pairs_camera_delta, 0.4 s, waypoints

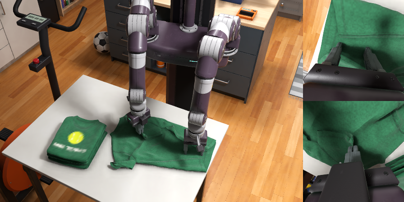R -55 133 1512, 2 72 70, -78 44 -43, 2. L 186 222 1455, 2 72 70, -99 -6 8, 60. Base. Camera 1984, -1 -72 -69

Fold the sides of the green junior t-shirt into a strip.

R: position x=-1 y=+0 z=-1 grip=-2 | L: position x=+0 y=+0 z=+1 | base forward=+0 left=+0 turn_left=+0.0
